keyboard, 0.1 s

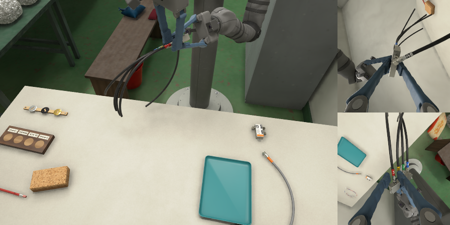R -5 417 584, 4 100 5, -65 -1 76, 21. L 15 441 626, -65 -21 -73, 35 77 -53, 16. Camera 753, -3 78 62, 100 4 0

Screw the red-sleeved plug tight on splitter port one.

L> x16
